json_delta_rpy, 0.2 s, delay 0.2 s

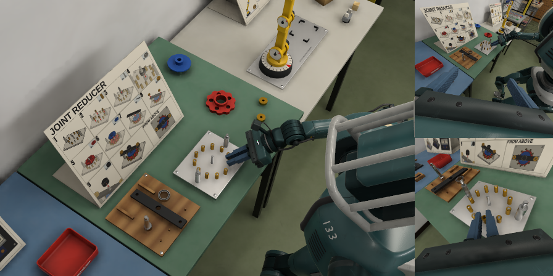R 377 -284 49, 77 31 -55, 37 -93 0, 10. L 368 266 321, 13 -85 -51, -99 -13 -3, 110. Base. Camera 303 569 1363, 10 -57 -82, -97 -24 4

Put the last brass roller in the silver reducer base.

{"right": {"position": {"x": -0.5, "y": -0.2, "z": -4.3}, "grip": 0.00}}
